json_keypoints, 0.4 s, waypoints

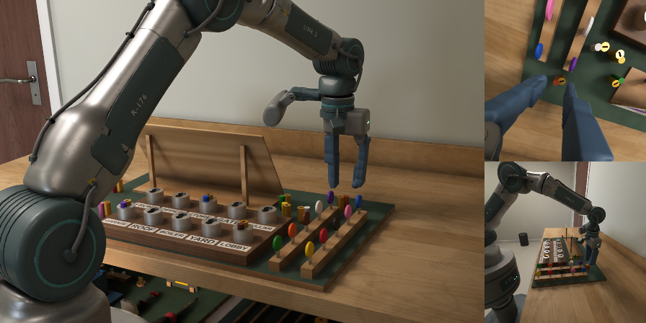R 675 76 74, -1 0 -100, -41 91 1, 33. Camera -228 -723 498, 61 74 -30, 76 -65 -5
{"arm": {"points": [676.5, 75.5, 194.5, 686.2, 51.8, 74.3, 664.7, 99.9, 74.6]}}

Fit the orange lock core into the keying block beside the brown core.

{"arm": {"points": [676.7, 75.6, 158.3, 687.3, 52.1, 38.2, 665.7, 99.3, 38.3]}}
